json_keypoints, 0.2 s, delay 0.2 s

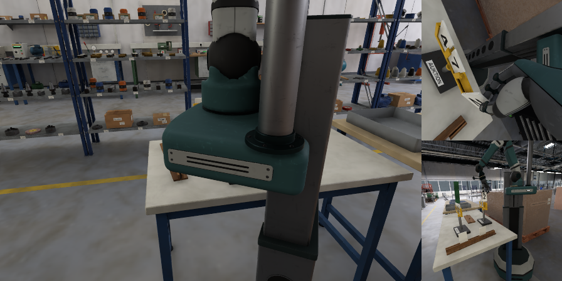R 170 -320 343, 42 -6 -90, -72 59 -37, 0, tips 13 29 125, 22 43 118, 5 44 113. Base. Camera -104 546 552, 34 -85 -39, -93 -37 -1
{"arm": {"points": [119.3, -312.6, 452.0, 177.1, -325.6, 347.1, 162.7, -313.9, 339.7], "thumb": [13.5, 29.0, 124.9], "index": [21.9, 43.4, 118.2], "middle": [5.0, 43.6, 113.1]}, "base": [0.0, 0.0, 0.000]}

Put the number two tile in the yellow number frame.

{"arm": {"points": [118.4, -300.8, 458.4, 153.5, -330.7, 347.2, 143.6, -314.3, 341.5], "thumb": [14.4, 40.5, 122.0], "index": [20.8, 40.4, 116.6], "middle": [5.0, 40.3, 110.7]}, "base": [0.1, 0.0, 0.000]}
